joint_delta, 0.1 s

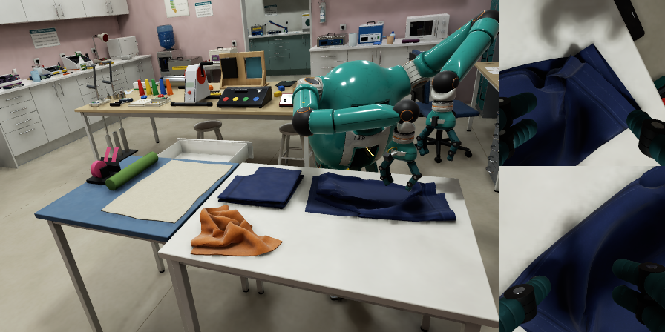R joints 97 44 -61 87 -94 99 33, 529 -91 928, -2 0 -100, -87 -50 2, 48, tips 0 -33 146, 12 32 147, -12 32 147. L joints 146 52 -122 110 -60 55 92, 456 85 973, 7 -3 -100, 91 41 5, 70, tips 0 44 146, 12 -43 147, -12 -43 147. Torso joints 435. Base. Camera 1420 -655 1476, -90 10 -41, 15 98 -10

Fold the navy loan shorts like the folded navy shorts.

R512460487456486489421503t500498500i500502500m500502500 L491481481495502478582496t500497500i500503500m500503500 B500500500
